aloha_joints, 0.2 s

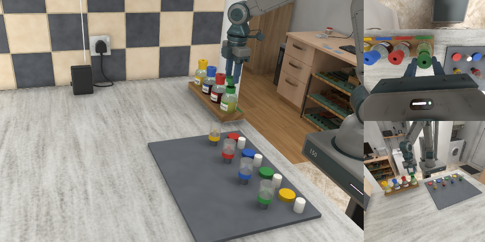R joints 31 15 -15 107 4 59 -53, 383 -314 164, 0 -1 -100, -8 100 -1, 39. Torso joints 546. Camera 961 712 603, -32 -82 -47, -94 33 6
[0.542, 0.256, -0.266, 1.861, 0.072, 1.029, -0.919, 0.35, 0.546]

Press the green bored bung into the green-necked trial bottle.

[0.544, 0.258, -0.266, 1.868, 0.073, 1.020, -0.921, 0.00, 0.546]
